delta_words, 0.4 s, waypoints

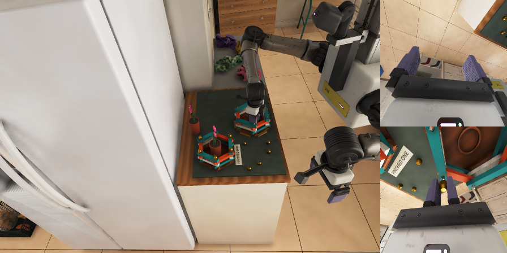R 186 899 879, 0 100 0, 55 0 84, 16. L 296 689 380, 0 100 0, -15 0 99, 94. Base. Camera 1036, -11 71 69, 99 15 0

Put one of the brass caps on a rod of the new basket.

R down 4 tipaway 0 close 16 L right 0 B500500500
